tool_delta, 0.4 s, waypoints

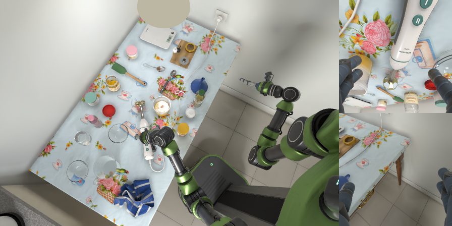R 518 1058 551, -13 63 77, 99 0 17, 126, tips 0 -75 146, 12 74 147, -12 74 147. L -85 1139 253, -10 91 40, -95 4 -32, 105, tips 0 62 146, 12 -61 147, -12 -60 147. Base. Camera 1264, 3 95 30, 100 -3 0

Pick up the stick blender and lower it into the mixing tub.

R500500500i500500500m500500500 L525534507517532512501i500500500m500500500
